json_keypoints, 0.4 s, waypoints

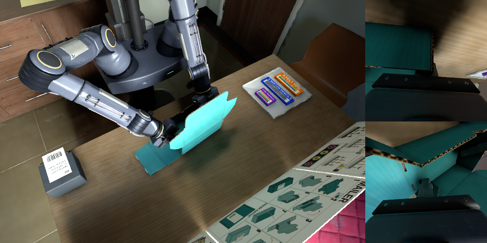R 511 -85 29, 30 61 -74, -8 78 62, 0. L 478 97 26, 56 6 -82, -11 99 0, 9. Base. Camera 865 -319 847, -44 30 -85, 53 85 2
{"right": {"points": [474.4, -157.9, 117.0, 511.4, -92.8, 22.7, 509.8, -77.1, 35.0]}, "left": {"points": [410.1, 89.6, 125.0, 475.9, 111.4, 26.1, 479.1, 82.6, 26.1]}, "base": [0.0, 0.0, 0.000]}

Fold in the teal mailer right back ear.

{"right": {"points": [482.2, -145.3, 119.0, 519.4, -81.6, 23.7, 517.7, -65.8, 35.8]}, "left": {"points": [409.7, 89.4, 122.9, 476.8, 109.1, 24.6, 479.5, 84.9, 24.6]}}
